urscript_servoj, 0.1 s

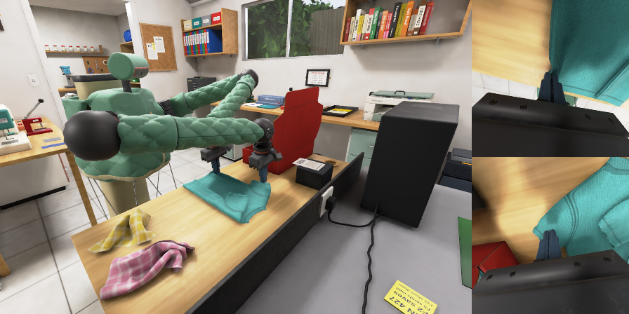R joints 107 35 -107 99 -77 75 -98, 805 -95 44, 3 9 -99, -36 -93 -10, 0. L joints 112 20 -109 120 101 -76 74, 574 -60 26, 3 9 -100, -36 -93 -10, 2. Torso joints 445. Base. Camera 1003 -838 468, -36 85 -39, 92 38 -2
servoj([1.8590, 0.6179, -1.8747, 1.7341, -1.3508, 1.3011, -1.7092]) # right
rq_move(255) # right
servoj([1.9519, 0.3556, -1.9016, 2.1007, 1.7572, -1.3277, 1.2840]) # left
rq_move(250) # left
set_torso([0.445])
set_base([0.000, 0.000, 0.0000])

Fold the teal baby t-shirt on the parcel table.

servoj([1.8573, 0.6035, -1.8799, 1.7246, -1.3524, 1.3105, -1.7054]) # right
rq_move(162) # right
rq_move(246) # left
set_base([0.000, 0.000, -0.0001])
